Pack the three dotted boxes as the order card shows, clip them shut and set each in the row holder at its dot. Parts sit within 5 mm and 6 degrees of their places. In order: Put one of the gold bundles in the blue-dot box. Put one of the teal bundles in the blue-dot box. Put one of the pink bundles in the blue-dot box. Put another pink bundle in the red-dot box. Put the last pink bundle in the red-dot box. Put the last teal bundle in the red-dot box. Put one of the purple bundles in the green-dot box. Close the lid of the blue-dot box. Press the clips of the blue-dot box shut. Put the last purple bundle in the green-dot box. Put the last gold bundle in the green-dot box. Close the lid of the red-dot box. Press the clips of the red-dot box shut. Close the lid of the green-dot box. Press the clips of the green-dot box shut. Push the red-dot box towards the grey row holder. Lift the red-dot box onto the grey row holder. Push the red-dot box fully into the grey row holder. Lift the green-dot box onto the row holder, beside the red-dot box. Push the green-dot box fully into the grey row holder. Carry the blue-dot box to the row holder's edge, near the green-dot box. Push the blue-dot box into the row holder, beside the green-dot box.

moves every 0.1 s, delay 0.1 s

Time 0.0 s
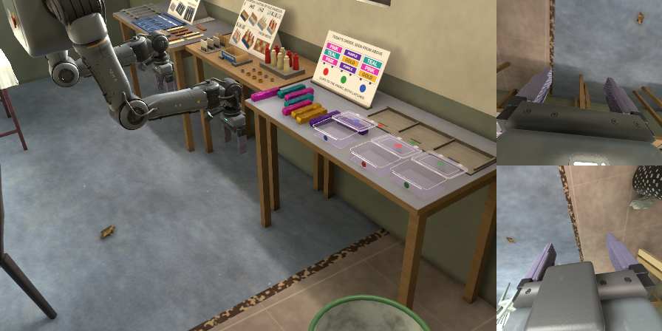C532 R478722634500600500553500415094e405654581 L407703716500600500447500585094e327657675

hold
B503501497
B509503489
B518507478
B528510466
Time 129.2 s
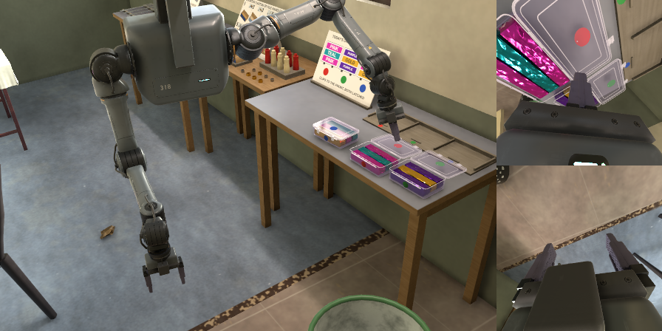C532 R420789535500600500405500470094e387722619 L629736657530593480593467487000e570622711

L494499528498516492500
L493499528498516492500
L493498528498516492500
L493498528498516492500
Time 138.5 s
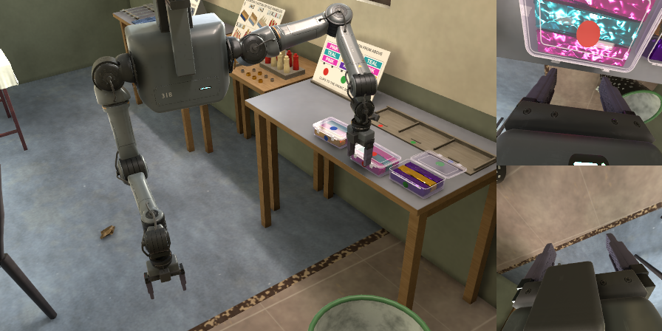C532 R419797535500600500405500470094e387730619 L591745641500600500553500415076e576632699

L533485512490499493460e485477518
L542495516487499491500
L548498518485499490500
L552498519485499489460
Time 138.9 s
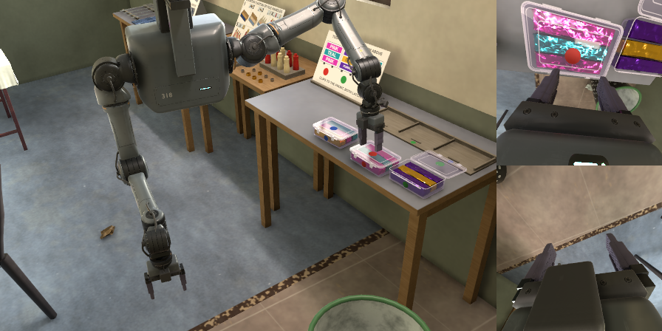C532 R420797535500600500405500470094e387730619 L604736645508599487553485416061e570622707

L552497519485500489460
L551498519485500489464
L550498519485499489500
L546499517484499489500
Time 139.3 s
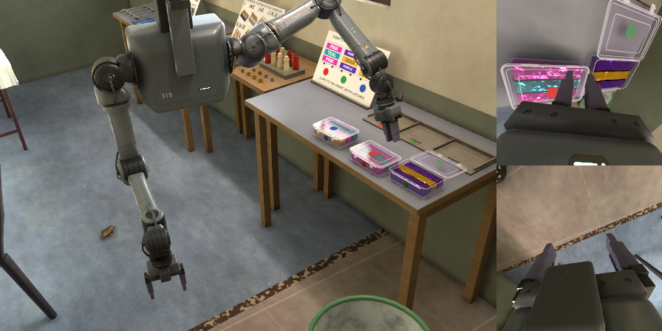C532 R420797535500600500405500470094e387730619 L627735653522591465549459423017e567621712

L540502514484499489500
L535511512486499489500
L532520511487500490500
L522521507490500493500
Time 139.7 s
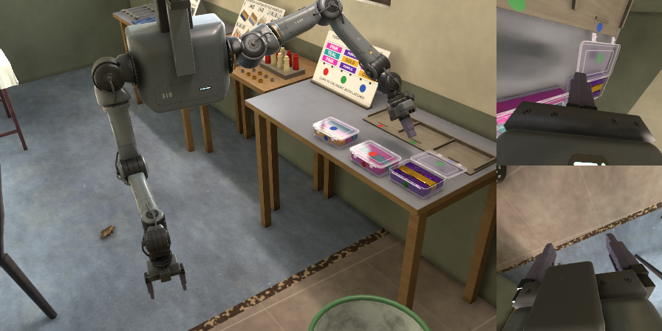C532 R420797535500600500405500470094e387730619 L645736659535577446542436436000e568629714

L512517503493500495500
L505510500
L501504499
hold
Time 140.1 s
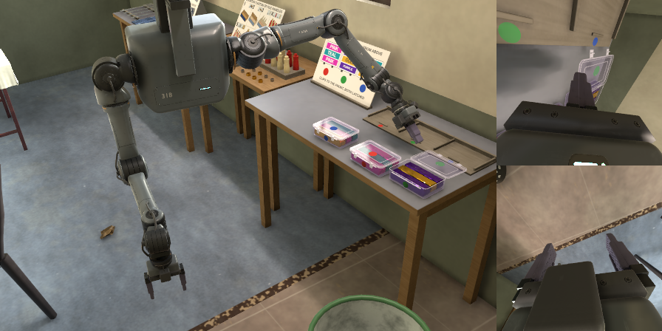C532 R419797535500600500405500470094e387730619 L652743660540567438537426444000e572640710

hold
L502508497500500499500
L504516494
L506522490
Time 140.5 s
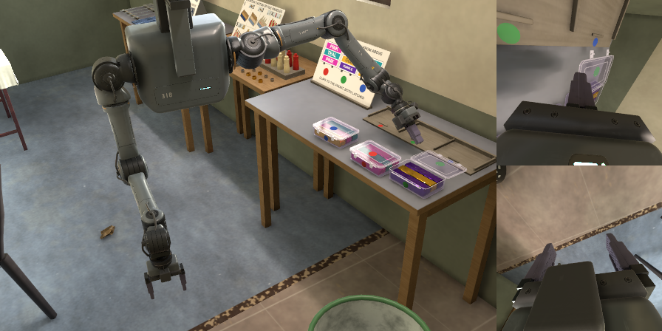C532 R420797535500600500405500470094e387730619 L652745660541567438537426444000e573641709

L508523489
L509519488
L508511489
L504492494
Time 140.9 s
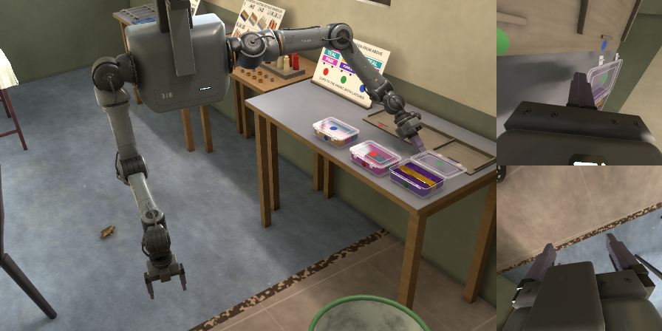C532 R419797535500600500405500470094e387730619 L655754655540567438537426444000e577650700

L500474498
L495465497
L489466492
L482470486
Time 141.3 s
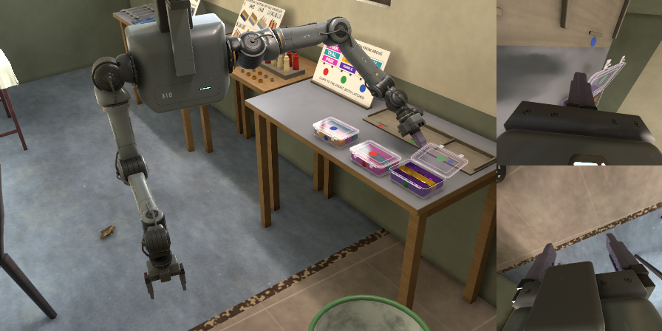C532 R420797535500600500405500470094e387730619 L655746653541567438537426444000e574644706

L477475483
L474481480
L473488479
L475495477504500503500
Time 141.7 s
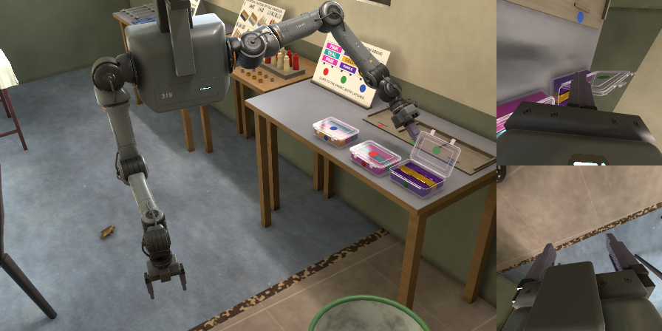C532 R420797535500600500405500470094e387730619 L646734646541567438536426444000e569633714

L477499477508500506500
L482503476512500509500
L486507477514500511500
L489508477515500511500
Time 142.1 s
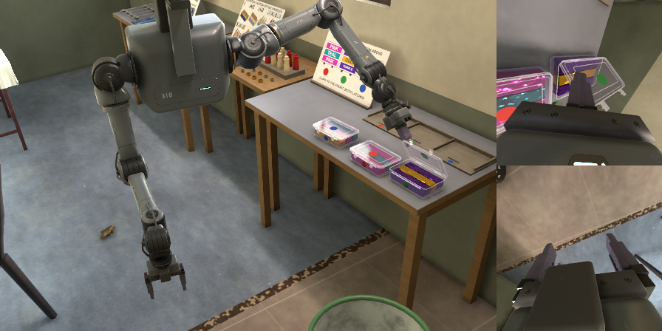C532 R419797535500600500405500470094e387730619 L635734637536576446542435436000e569630714

L490508477515500511540
L490508474515500511540
L489507471515500511540
L488506468515500511540
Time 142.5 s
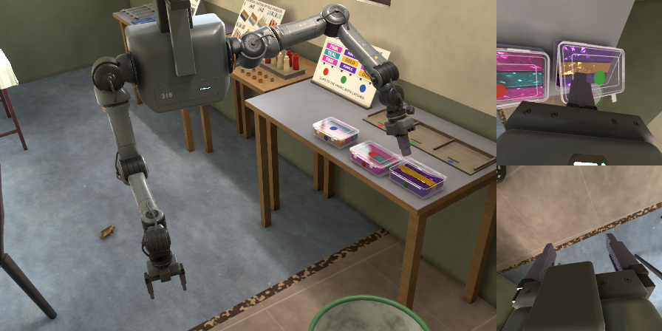C532 R420797535500600500405500470094e387730619 L630737627523591466550459424003e575637703

L488506466515500511540
L488506466515500511540
L487506467514500510531
L488505474511500508500e502515442
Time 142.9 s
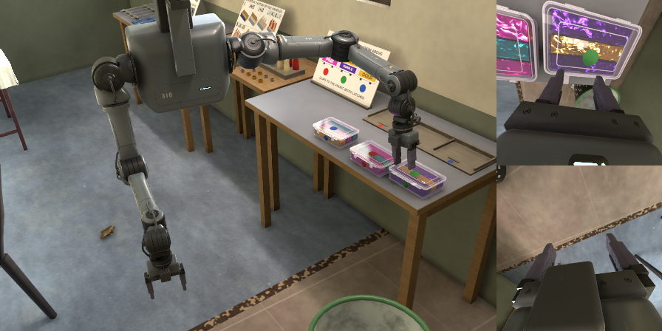C532 R420797535500600500405500470094e387730619 L624739613508599487554485417061e580655682

L493502483508500505500e500495459
L499499493e501494478
Le500499494
hold
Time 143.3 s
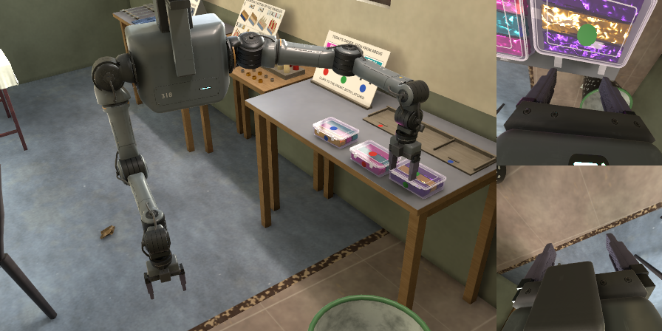C532 R420797535500600500405500470094e387730619 L621740605500600499555499416077e580658664

hold
L500500499500500500500
hold
L500502499
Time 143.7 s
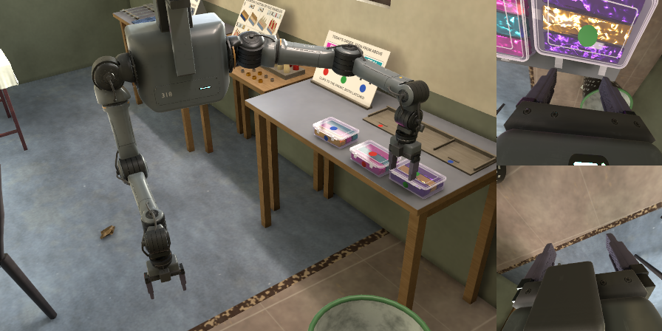C532 R419797535500600500405500470094e387729619 L621740605500600500555499416077e580658664

L500507499
L500510499
L499511498
L500512499
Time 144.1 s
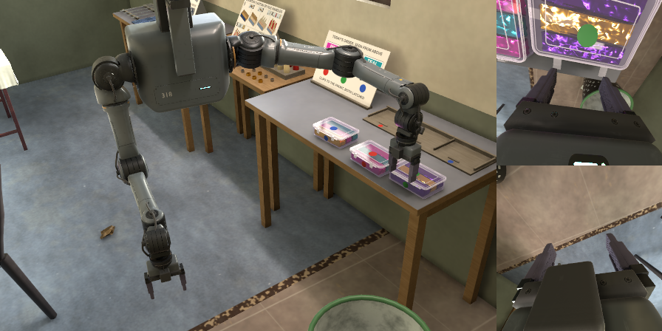C532 R420797535500600500405500470094e387729619 L621743605500600500555499416077e580659663

L501515501
L503515502
L504514503501501500500
L504511503
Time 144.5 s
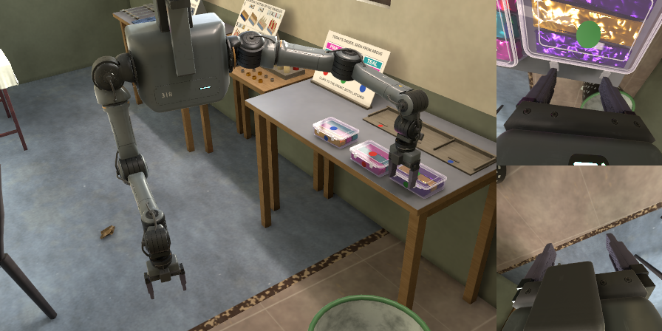C532 R419797535500600500405500470094e387729619 L621749605500600499555499416077e579661661

L502505501500500500500
L500501500
hold
hold
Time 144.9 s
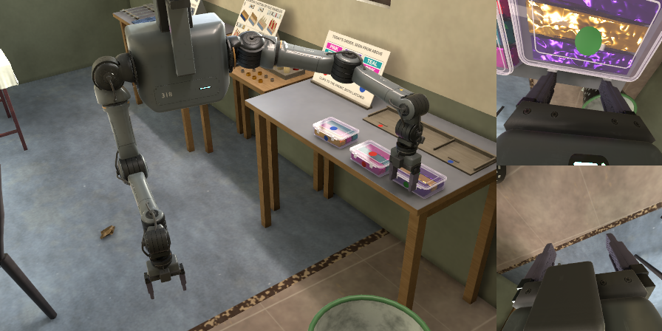C532 R420797535500600500405500470094e387729619 L622752606500600500554500416077e579663660

R500499499499499500460 L496493497
R499497498498497501460 L492485497
R498492496496495503460 L487480508
R498488493494492504500 L480481523
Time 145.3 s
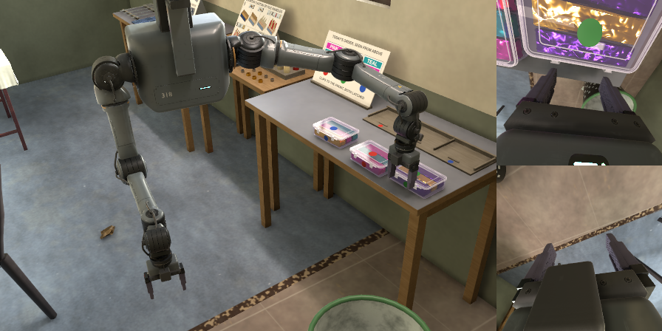C532 R419796534499600498406498467094e386729619 L619747605500600500554500416077e579661661

R497485492492489505500 L472489534
R496482491490487506460 L466498538499500501500
R496481489489487506460 L462501539
R497480488489487506460 L461501540500501501500
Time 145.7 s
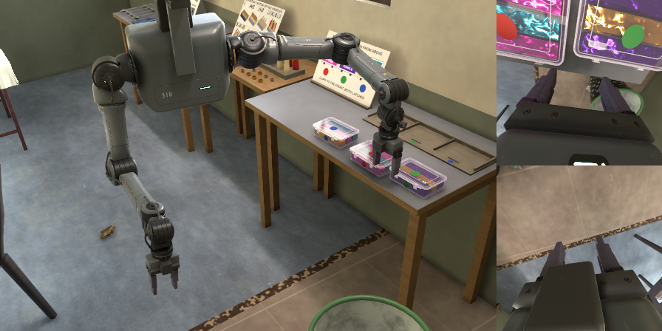C532 R418788531491598484413485453054e377729617 L607744620501600499554499416077e580654682

R498480488489486506460 L463502539
R498480489490486506460 L466502537e489480535
R498484491492489505460 L474501528e489485527
R498489494494493503471 L483500517
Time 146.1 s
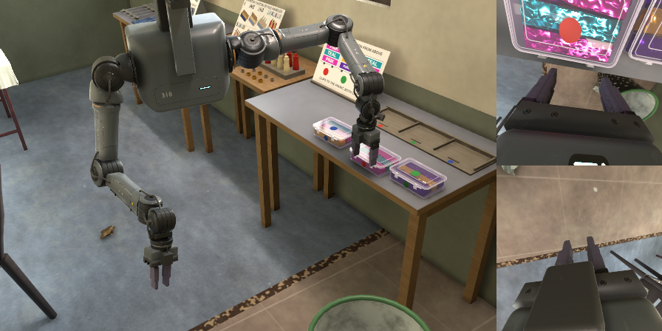C532 R417780526487593467427468440021e365727613 L593744637500600500553499415077e577643699

R500494496496496501500 L492501509
L498500502
R501500500500500500500
R500500500
R500499499 L500501500
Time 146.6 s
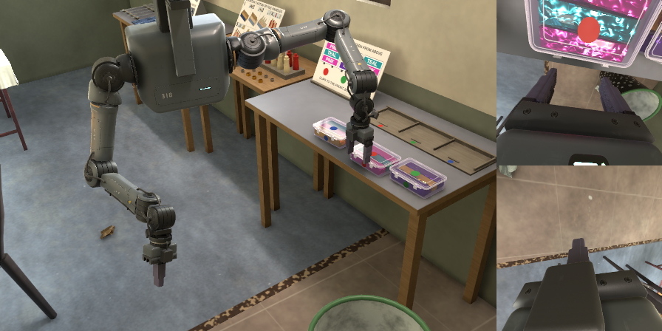C532 R416778525487591462430464438000e361726611 L590744641500600500553500415077e575640704

R500495497498497502500 L500507501500501500500
R499490495495494503500 L501513501
R498485492493491504500 L503516502
R498481489491488506500 L504514503501501500500
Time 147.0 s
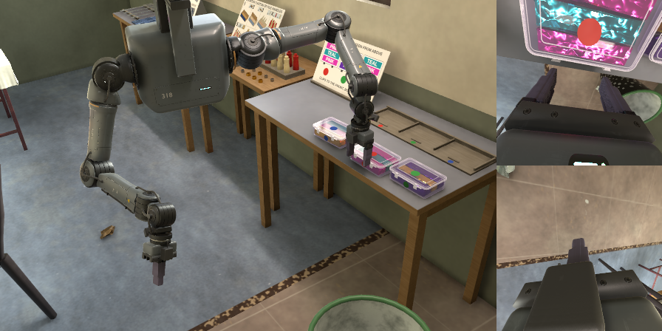C532 R416775523486589457436459436000e358725609 L590748641500600500553500415077e575641703

R499478488489486506500 L506508504
R498478488489486506500 L507504504500500500500
R498479489489486506500 L508501506
R499479490489487507500 L511500508
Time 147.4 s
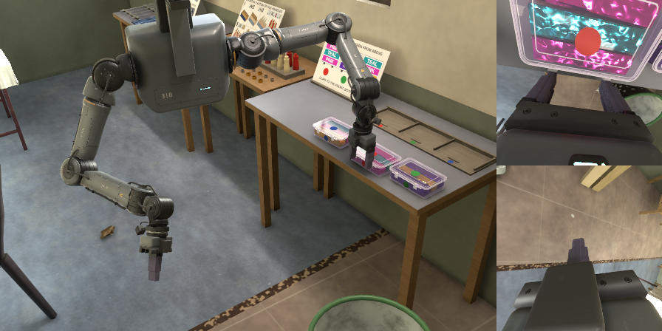C532 R415765518488580441455442432000e347718601 L593751643500600500552501415077e576642702

R500479490489487506500 L515500510
R500479489490486506500 L517500511
R499479489490486506500 L519499513
R500479490489486506500 L521499515
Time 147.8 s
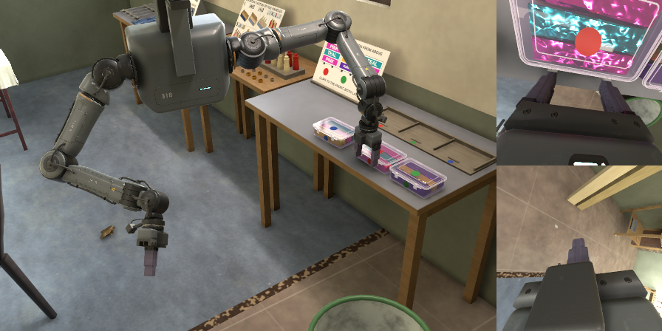C532 R415756513494568427475428435000e337705590 L599751647499600500552501415077e576641703

R500479490489486506500 L523500516
R500478490490487506500 L523500516
R500479491490487507500 L522500516
R500479491489486507500 L522500516
